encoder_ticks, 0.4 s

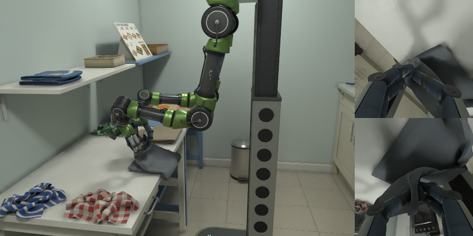R joints -19 8 89 43 -74 154, 454 42 909, -36 30 -88, -62 -78 -1, 0, tips 0 -5 141, 12 12 146, -12 11 145. L joints 1 5 98 28 -93 142, 457 180 909, -36 0 -93, 66 -71 -25, 0, tips 0 5 141, 12 -9 145, -12 -5 143. Torso joints 728. Base. Camera -10 1448 1451, 20 -94 -28, -98 -20 -3
1833,2135,3062,2533,1205,3801,0,0,-5,141,12,12,146,-12,11,145,2064,2099,3162,2362,987,3669,0,0,5,141,12,-9,145,-12,-5,143,728,0,0,2048

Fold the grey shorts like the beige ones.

1843,2228,2890,2521,1236,3769,0,0,12,132,12,-5,137,-12,-5,138,2063,2188,2991,2359,1040,3642,0,0,-10,133,12,8,137,-12,6,138,728,0,0,2048
